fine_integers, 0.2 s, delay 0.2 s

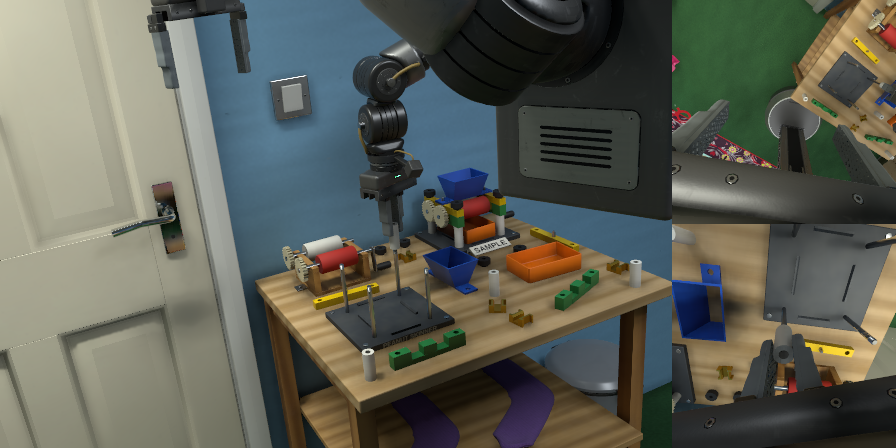R 570 -134 159, 0 0 -100, 0 100 0, 19. L 556 226 518, 0 0 -100, 0 -100 0, 110. Base. Camera -236 743 611, 70 -63 -34, -70 -71 -12
56967,-13432,15900,16,-31407,5,1853,55571,22552,51838,31415,4,-11,11000,0,0,0

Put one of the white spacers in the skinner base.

56950,-13434,15164,16,-31406,20,965,55559,22584,51788,31410,-5,-1,11000,1,0,0
